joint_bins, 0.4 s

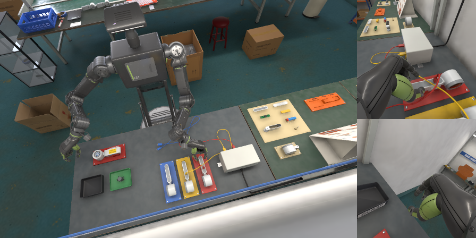R joints 3 57 1 120 5 -89 77, 455 -498 167, 33 -22 -92, 48 -80 36, 16, tips 15 25 124, 15 69 125, 6 43 74, -10 40 66, -22 40 59. L joints 37 2 -26 80 -30 -98 119, 620 207 92, 59 2 -81, 4 -100 1, 16, tips 15 -25 124, 15 -69 125, 6 -43 74, -10 -40 66, -21 -39 60. Torso joints 433. Base. Camera 865 85 1043, -49 5 -87, 24 97 -7

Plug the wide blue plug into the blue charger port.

128 128 128 128 128 128 128 41 128 128 128 128 128 128 128 128 128 128 128 128 128 128 128 120 135 127 149 130 119 119 42 128 128 128 128 128 128 128 128 128 128 128 128 128 128 128 128 128 128 128
